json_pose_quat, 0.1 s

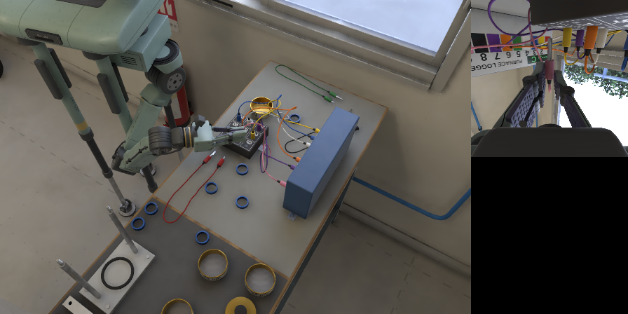R 564 -183 1017, 88 47 -11, -47 88 -2, 12. Base. Camera 808 -895 1963, -20 54 -82, 95 31 -3
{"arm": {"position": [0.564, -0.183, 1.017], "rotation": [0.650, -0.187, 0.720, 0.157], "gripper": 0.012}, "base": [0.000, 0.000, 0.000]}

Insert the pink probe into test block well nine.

{"arm": {"position": [0.570, -0.181, 1.010], "rotation": [0.647, -0.187, 0.723, 0.155], "gripper": 0.000}}
